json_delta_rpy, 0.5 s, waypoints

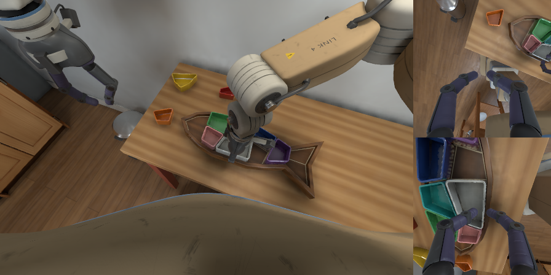R 288 -89 945, 9 -3 -100, -93 35 -9, 16, tips 0 -16 146, 0 16 147. L 316 231 1163, 0 0 -100, 6 -100 0, 16, tips 0 17 146, 0 -16 147. Base. Head 0 63. Camera 79 1 1449, 45 0 -89, 0 -100 0

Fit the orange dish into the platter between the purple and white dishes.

{"right": {"position": {"x": 0.3, "y": 0.2, "z": 13.7}, "rotation": {"roll": 2.1, "pitch": 5.0, "yaw": 0.1}, "thumb": {"thumb_x": 0.0, "thumb_y": -0.1, "thumb_z": 0.0}, "index": {"index_x": 0.0, "index_y": 0.2, "index_z": 0.0}}, "left": {"position": {"x": 117.8, "y": -23.6, "z": -157.6}, "rotation": {"roll": -2.0, "pitch": -1.0, "yaw": 16.6}, "index": {"index_x": 0.0, "index_y": -0.3, "index_z": 0.1}}, "base": {"forward": 0.2, "left": -0.1, "turn_left": 0.0}}
